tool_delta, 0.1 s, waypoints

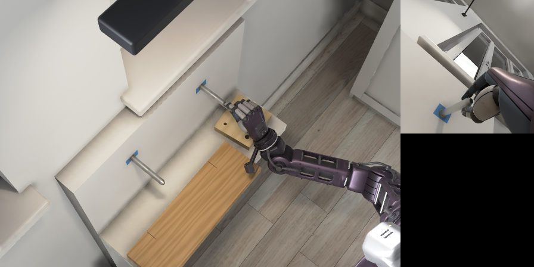R 70 1328 688, -76 0 65, 0 -100 0, 0, tips 4 30 103, 14 47 104, 6 37 59, -8 35 53, -18 34 47. Base. Camera 1569, 0 91 42, 100 0 0

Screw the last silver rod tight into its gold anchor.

R498498500500500500501t510499500i500503500m500500500r500500500l501500499 B500500500
